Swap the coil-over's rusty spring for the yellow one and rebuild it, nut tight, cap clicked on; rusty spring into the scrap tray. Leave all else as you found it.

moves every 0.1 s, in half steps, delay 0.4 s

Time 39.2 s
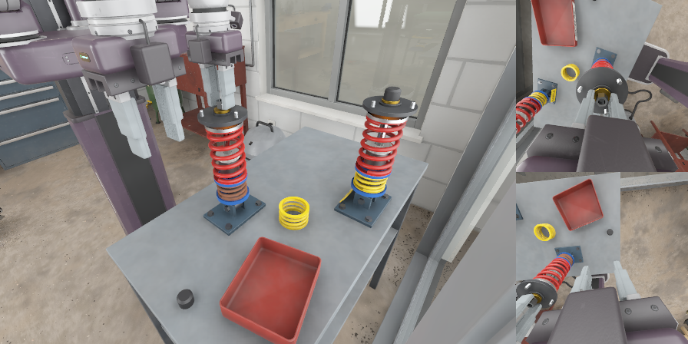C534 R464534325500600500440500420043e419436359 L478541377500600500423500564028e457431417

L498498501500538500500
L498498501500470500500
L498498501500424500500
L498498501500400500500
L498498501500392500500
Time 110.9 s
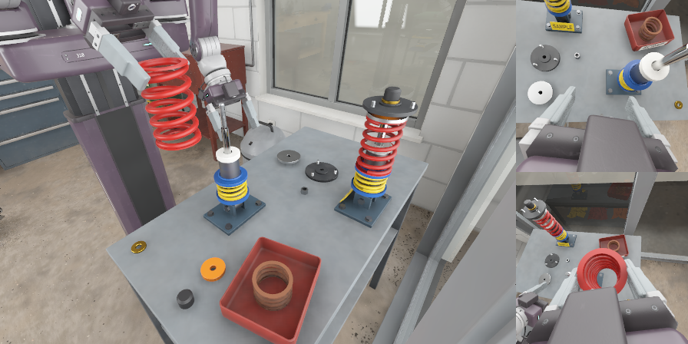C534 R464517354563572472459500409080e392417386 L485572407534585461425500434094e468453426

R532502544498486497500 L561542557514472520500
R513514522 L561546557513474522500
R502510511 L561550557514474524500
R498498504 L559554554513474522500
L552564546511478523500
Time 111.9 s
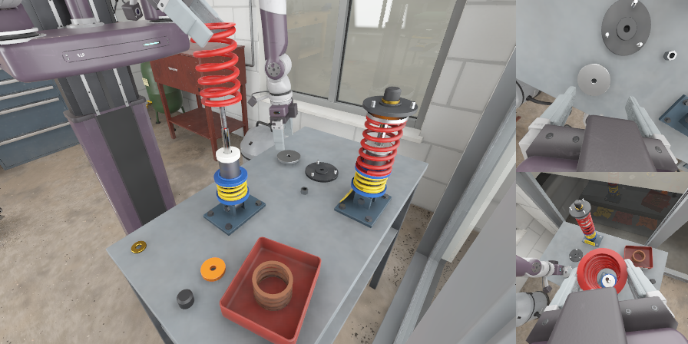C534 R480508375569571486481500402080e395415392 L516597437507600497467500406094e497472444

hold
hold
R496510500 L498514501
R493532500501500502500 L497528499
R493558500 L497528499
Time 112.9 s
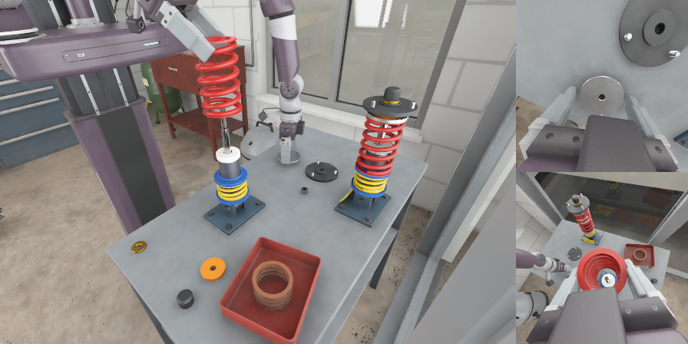C534 R480516375568572487481500402080e400419391 L519611440500600500471500404094e500487446

R492530502
R494518501
R494506501
L497498499
R496494500
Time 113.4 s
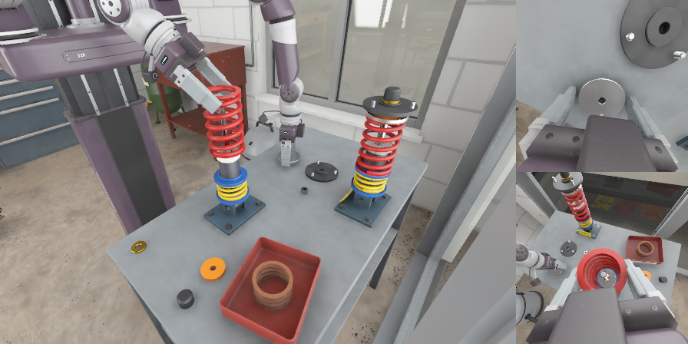C534 R480538375568572487481500402080e414433388 L520613440500600500471500404094e500488446

hold
hold
hold
hold
R495494499 L497496499
hold
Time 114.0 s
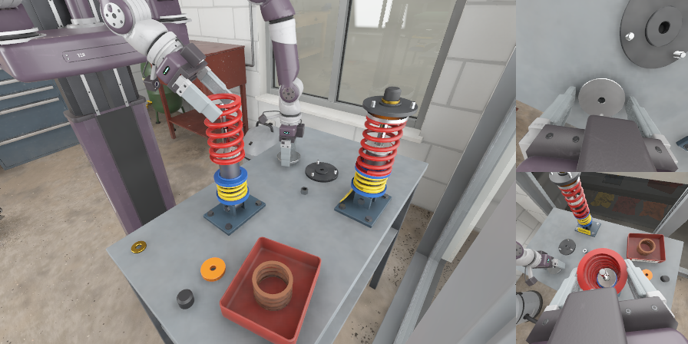C534 R480541375568572487481500402080e416435388 L519613440500600500471500404094e500488446

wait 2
R497512502 L496498500500500500460
R497532502 L496498500500500500460
R494546501 L497498499500500500460
R493550500 L500498500500500500490
R493536500 L500498500500500500490
R494520501 L497494499499500498490
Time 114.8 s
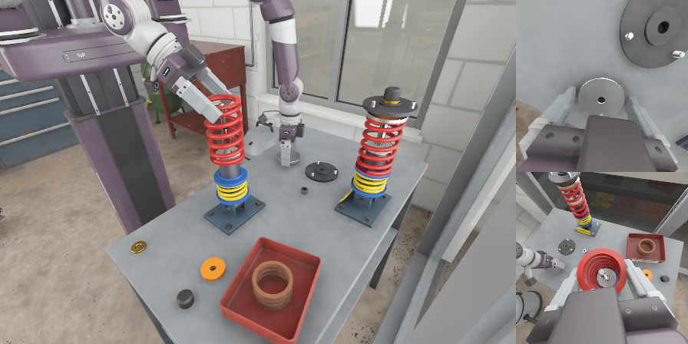C534 R480543375568572486481500402080e417436388 L519613440500600500471500404089e500488446

R494506501 L495474499
R496500500500500500514 L494446497500502500500
R496500500 L487422486501506502500
L482406473501510502500
L476402463500514500500
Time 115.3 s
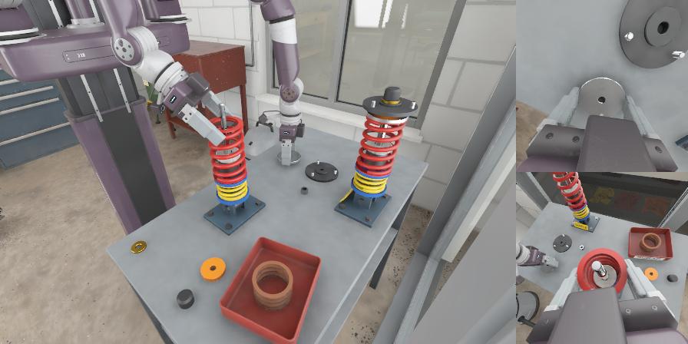C534 R480555375568572487481500402080e423446386 L519612440500600500471500404080e500488446

R493498500 L469404455500516500500
R473492504 L466408453501518502500
R448486510 L465410451501518502500
R427482515 L463412448498520501500
R419482512502500503500 L459414445499522503500
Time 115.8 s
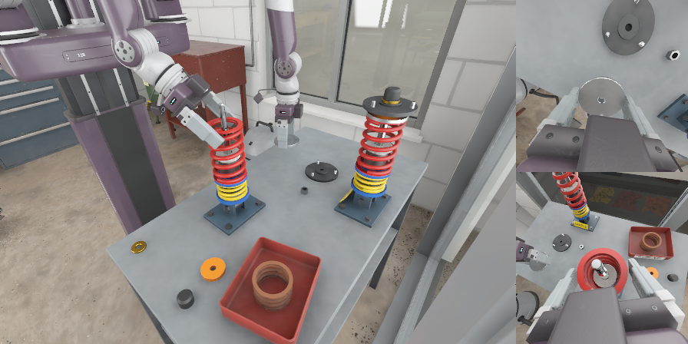C534 R480555375568572487481500402094e423447386 L516592435501600500464500407080e496468442

R422498492502506511500 L460416443501522502500
R432518468504514519472 L460418440500522500500
R452538442507522524500 L459422438498524501500
R475552425508524525500 L458422436499524503500
R494562418509524527500 L457424435501524502500
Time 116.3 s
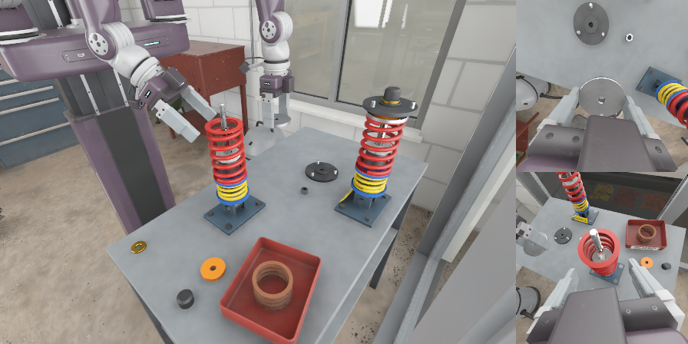C534 R463552377567573486480500402094e416440387 L506566420500600500446500416080e481443433

R507564417510524529500 L456426436500524500500
R520566419512520528500 L452428433498524501500
R527566424512516528500 L451432431499524503500
R532566428513514527500 L450438427499526503500
R537568432513512527500 L449448425498526501500
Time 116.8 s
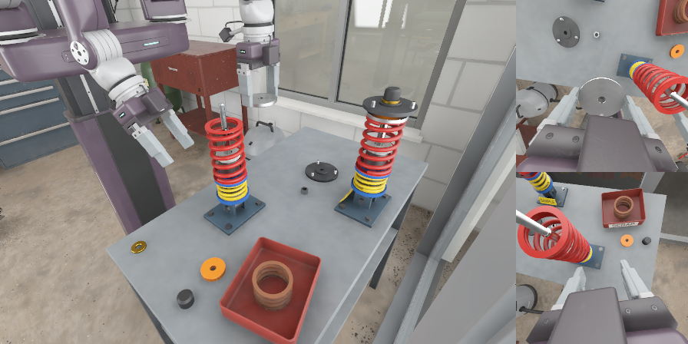C534 R456563362548586482463501407066e418445376 L496547404500600501431501428080e469431430

R537574437513510527500 L454476432500522500500
R533580441514508524500 L460502443500518500500
R528586456514506524500 L474522464498512501500
R518584471512504521500 L489530485
R507564489507502512500 L496520498
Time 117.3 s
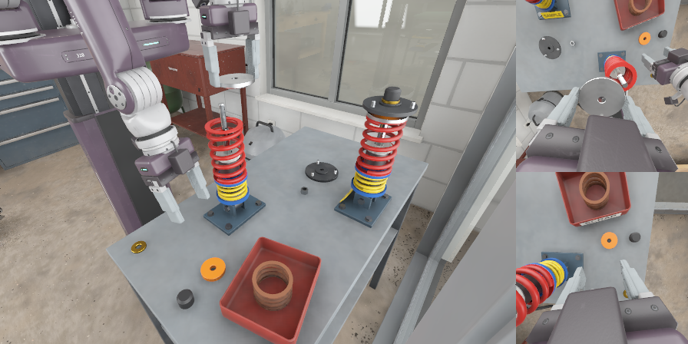C534 R464582341521597488450500414066e428462363 L484531385500600500416500446080e457424427

R502540499503500505500
R499518503 L498496504500500500500
hold
hold
hold
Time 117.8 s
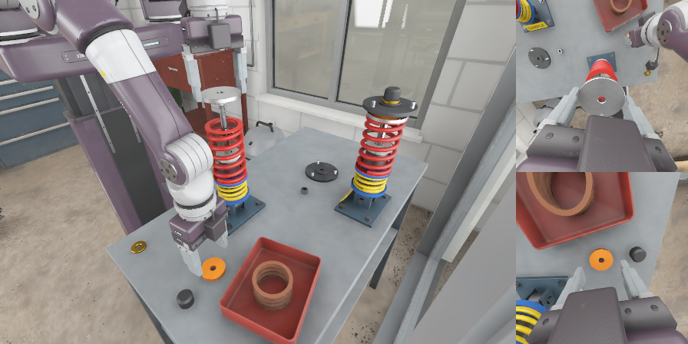C534 R470604331500600500445500416066e432493356 L479536376500600500411500454080e455429420

hold
hold
R501498502
L499498503
L499498503
